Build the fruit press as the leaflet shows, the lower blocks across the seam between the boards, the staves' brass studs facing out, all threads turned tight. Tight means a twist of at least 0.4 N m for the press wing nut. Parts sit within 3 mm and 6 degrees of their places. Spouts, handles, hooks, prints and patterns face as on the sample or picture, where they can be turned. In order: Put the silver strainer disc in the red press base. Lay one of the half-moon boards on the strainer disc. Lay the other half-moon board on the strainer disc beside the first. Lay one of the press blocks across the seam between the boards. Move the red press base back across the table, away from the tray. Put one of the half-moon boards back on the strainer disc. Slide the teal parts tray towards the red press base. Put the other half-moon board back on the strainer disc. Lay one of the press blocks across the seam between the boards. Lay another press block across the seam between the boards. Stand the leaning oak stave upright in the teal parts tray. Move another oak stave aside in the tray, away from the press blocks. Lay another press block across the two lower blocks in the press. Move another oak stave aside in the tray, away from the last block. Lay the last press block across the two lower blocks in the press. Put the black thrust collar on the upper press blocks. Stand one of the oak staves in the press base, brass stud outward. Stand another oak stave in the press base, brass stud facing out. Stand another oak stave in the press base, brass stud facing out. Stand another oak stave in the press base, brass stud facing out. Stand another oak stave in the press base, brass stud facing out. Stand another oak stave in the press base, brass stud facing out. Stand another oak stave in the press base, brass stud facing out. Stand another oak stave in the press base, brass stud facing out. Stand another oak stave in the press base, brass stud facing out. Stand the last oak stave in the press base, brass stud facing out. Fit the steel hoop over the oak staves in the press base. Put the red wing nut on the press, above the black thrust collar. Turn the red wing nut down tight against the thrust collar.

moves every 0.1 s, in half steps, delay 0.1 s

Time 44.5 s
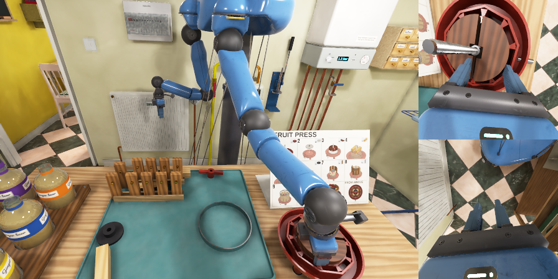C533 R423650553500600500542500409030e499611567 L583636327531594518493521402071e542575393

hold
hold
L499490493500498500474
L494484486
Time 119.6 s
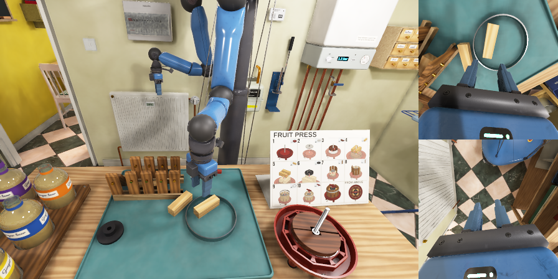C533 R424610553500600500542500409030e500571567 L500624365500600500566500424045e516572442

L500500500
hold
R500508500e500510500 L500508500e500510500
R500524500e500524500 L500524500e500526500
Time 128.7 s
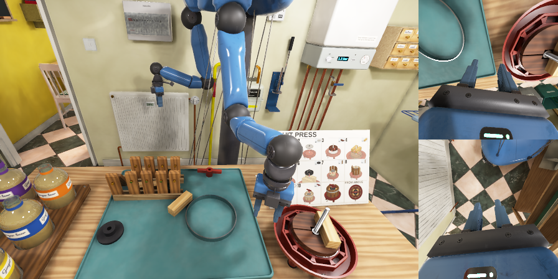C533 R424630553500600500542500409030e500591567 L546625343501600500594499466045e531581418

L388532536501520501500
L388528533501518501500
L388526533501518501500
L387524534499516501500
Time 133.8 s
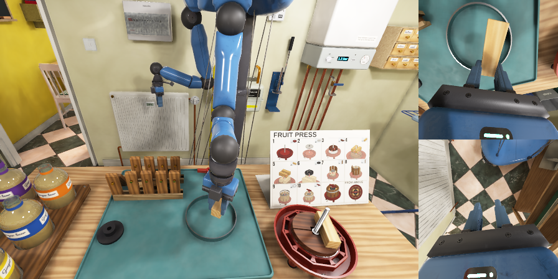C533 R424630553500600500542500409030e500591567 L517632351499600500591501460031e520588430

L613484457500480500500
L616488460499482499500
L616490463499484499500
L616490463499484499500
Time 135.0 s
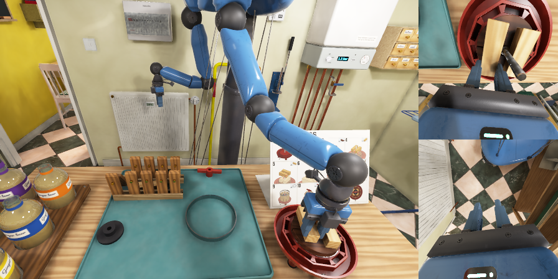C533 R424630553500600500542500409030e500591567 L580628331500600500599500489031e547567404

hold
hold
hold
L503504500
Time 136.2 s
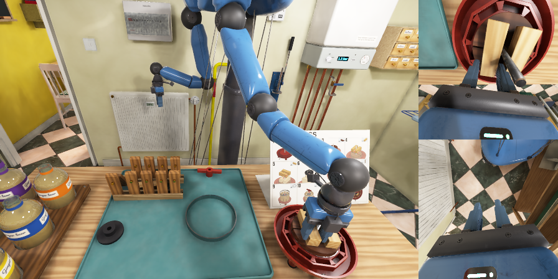C533 R424630553500600500542500409030e500591567 L581631331500600500599500490038e548565403

hold
hold
L500482500
L497466500500502500500
L484456504500510500500
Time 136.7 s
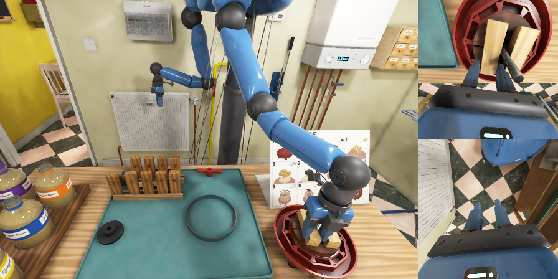C533 R424630553500600500542500409030e500591567 L581629331500600500599500489038e548565403

L468456507500520500514
L438464512501532499500
L411474516503544500500
L391486519503554500500
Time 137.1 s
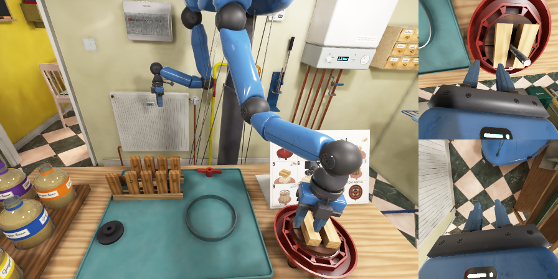C533 R424630553500600500542500409030e500591567 L571620333500600501596500471044e544569406

L383496519503560500500
L378504520503566500500
L381508520501570499500
L381512520501574499500
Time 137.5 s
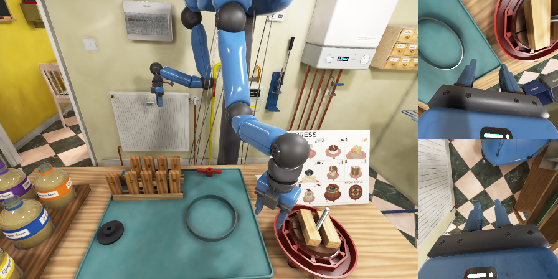C533 R423630553500600500542500409030e500591567 L545620337502600502572500430052e532577412

L381512520501576499500
L381508523501578499500
L381506523501580499500
L383500524501582499500
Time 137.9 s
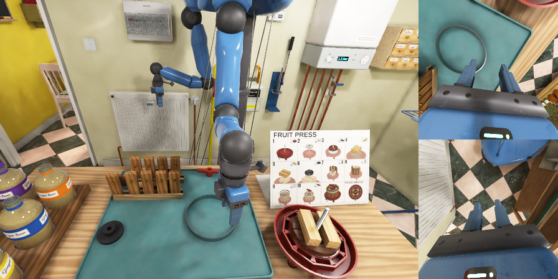C533 R424630553500600500542500409030e500591567 L519622341505600501520500402052e520582418

L383496527501580499500
L384490532500580497500
L384486534500580497500
L386484536499578499500
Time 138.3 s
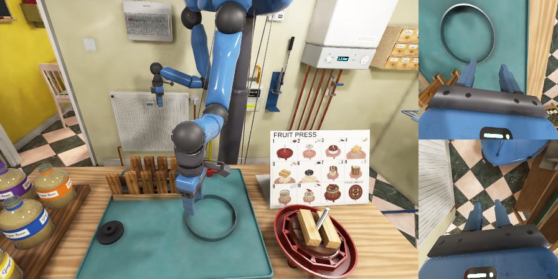C533 R424630553500600500542500409030e500591567 L493620347507600498459501409052e510584422

L387482537500574500500
L388482541500570500500
L387484546499568499500
L390486551499564499500
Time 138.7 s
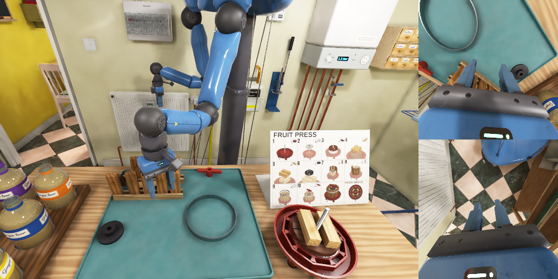C533 R424630553500600500542500409030e500591567 L468617356506600493417501444052e501584426

L391490558499558501500
L396496563499550501500
L400502570500540500500
L406508572500522500500
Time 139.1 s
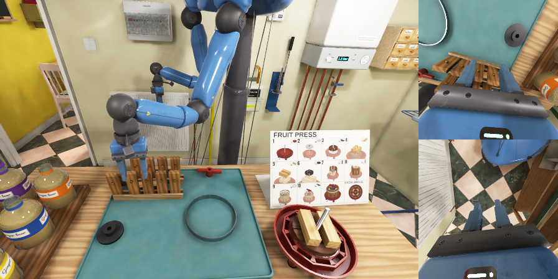C533 R424630553500600500542500409030e500591567 L444615369503599490401501483052e493583431

L415514571
L431516564
L446518554
L466516537501500501500
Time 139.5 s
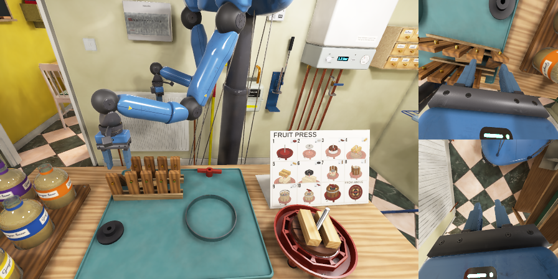C533 R423630553500600500542500409030e500591567 L426618383503599490401502489052e485583436

L482512521
L492508509
L497504503
hold
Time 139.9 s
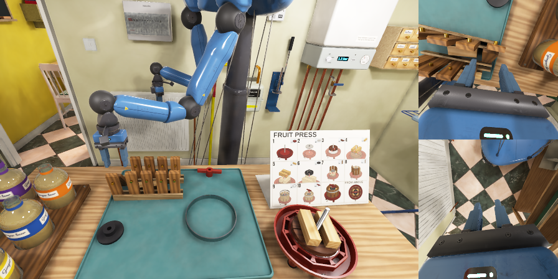C533 R424630553500600500542500409030e500591567 L422621387502600490401501489052e484583438

hold
hold
L501518501499502501500
L501536501
L500546500
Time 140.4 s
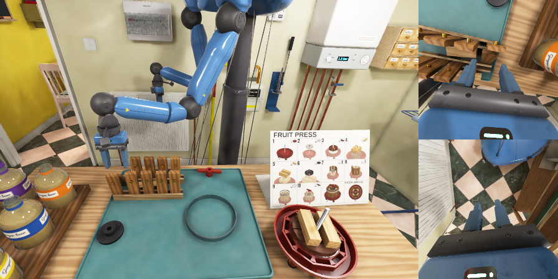C533 R424630553500600500542500409030e500591567 L422624388502599490400501490052e484583439

L500548500
L500550500
L500546500
L500534500
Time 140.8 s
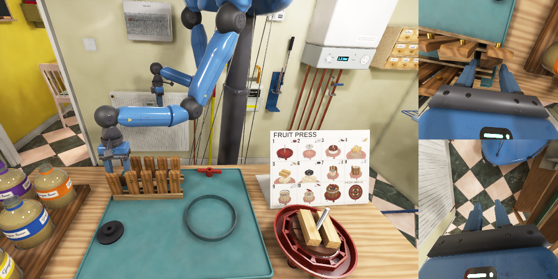C533 R424630553500600500542500409030e500591567 L422635388502599490400501490052e486584440

L500522500
L500512500
hold
hold
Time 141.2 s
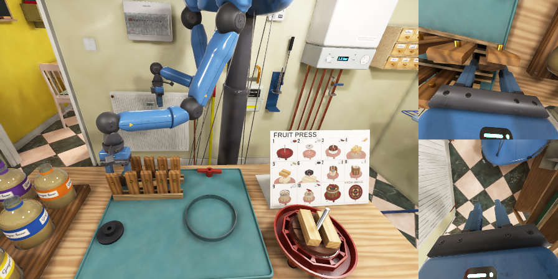C533 R424630553500600500542500409030e500591567 L422639387502599490400501490052e486584440

L501498501500502500460
L501500501500502500460
L500500500500500500460
hold
L500498500500500500460
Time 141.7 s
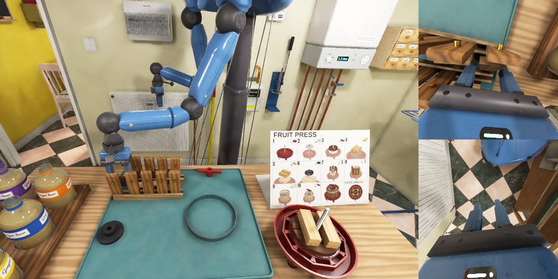C533 R424630553500600500542500409030e500591567 L422639388501599490400500491046e486584440

L500500500500500500490
L500500500500500500490
L501500499500500500490
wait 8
L501486499
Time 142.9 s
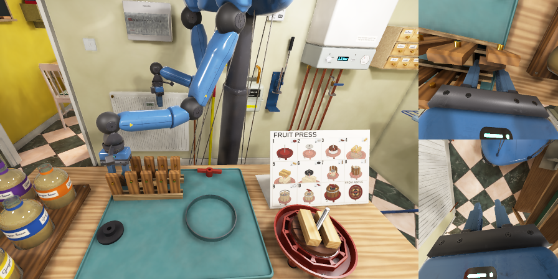C533 R424630553500600500542500409030e500591567 L422639387501599490400500491037e486584440

L501470499
L499462499
L496462501
L486466506500494500500
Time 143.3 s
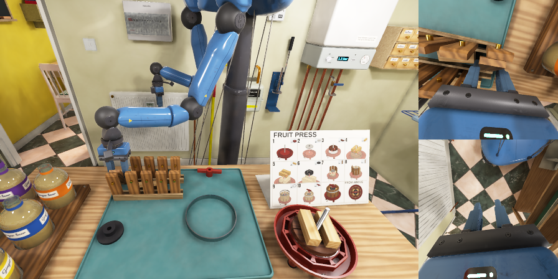C533 R424630553500600500542500409030e500591567 L422633387501599490400500491037e486584440

L469466509497490500500
L451460510493482499500
L438452509490474499500
L436452499490472499500
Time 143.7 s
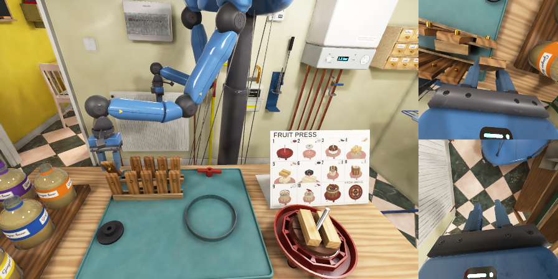C533 R424630553500600500542500409030e500591567 L414625389503599486402500480037e480581439

L445460487492472497500
L465472468492472497500
L486482446489472497500
L511496426487466496500
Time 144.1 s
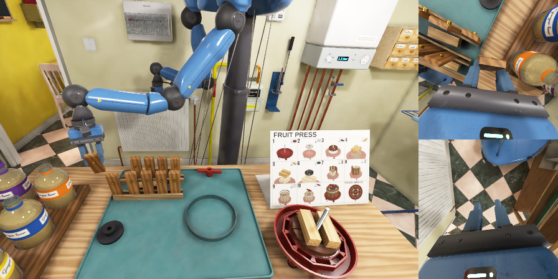C533 R423630553500600500542500409030e500591567 L404617384509598481409501459037e468572435

L534506412486458492500
L555514408486450489500
L572516411484444487500
L590518426484444485500
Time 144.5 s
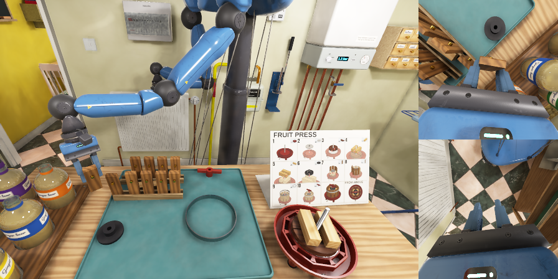C533 R424630553500600500542500409030e500591567 L413619365524594477428501431037e464564426

L604520446486444483500
L613524468489446483500
L617528490491448483500
L613532505494454483500
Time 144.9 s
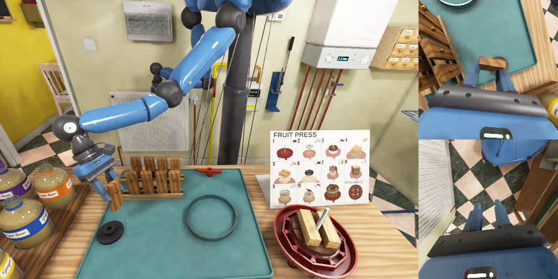C533 R423630553500600500542500409030e500591567 L436624355544588482463500407037e468562419

L605534514496458484500
L588532517497468486500
L568528517499476490500
L542520511500486494500
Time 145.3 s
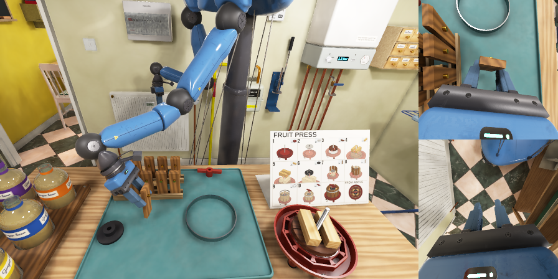C533 R424630553500600500542500409030e500591567 L457632358557582494491500400037e477569419

L521516507500492497500
L510510504
L504504501
hold
